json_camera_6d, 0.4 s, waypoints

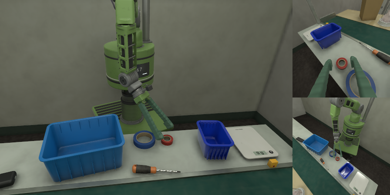R 91 166 936, 56 83 4, -54 40 -74, 84. Camera 1407, 1 -88 -48
{"arm": {"position": [0.091, 0.166, 0.936], "rotation": [0.627, -0.392, -0.673, -0.540, 0.404, -0.738], "gripper": 0.084}}

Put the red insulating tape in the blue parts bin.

{"arm": {"position": [0.106, 0.202, 0.944], "rotation": [0.627, -0.391, -0.673, -0.540, 0.404, -0.738], "gripper": 0.084}}
